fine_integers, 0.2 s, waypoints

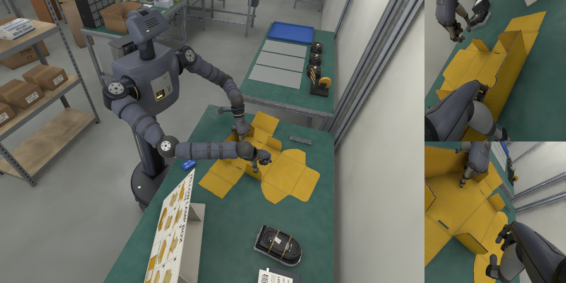R 697 22 894, 34 1 -94, -2 100 0, 14, tips 17 26 106, 17 68 108, 7 43 74, -10 40 66, -21 39 60. L 469 185 824, -16 9 -98, -86 47 18, 67, tips 15 9 124, 15 -103 125, 6 -43 74, -10 -40 66, -21 -39 59. Base. Camera 911 -683 1797, -40 56 -72, 80 60 2
69665,2189,89380,-224,27934,73,1444,1731,2607,10647,1741,6771,10794,658,4331,7406,-997,4001,6603,-2146,3935,5989,46941,18499,82370,15490,-26203,-2438,6678,1494,876,12407,1494,-10279,12458,636,-4325,7440,-988,-4022,6599,-2117,-3909,5936,0,0,0

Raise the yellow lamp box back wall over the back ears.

70326,2309,88831,-222,27977,85,1419,1727,2587,10648,1742,6698,10822,656,4329,7394,-1000,3992,6596,-2126,3945,5992,47027,18639,80934,15311,-25828,-3159,7046,1524,793,12448,1688,-11466,11911,637,-4326,7450,-993,-4028,6524,-2089,-3901,5938,4,0,-2
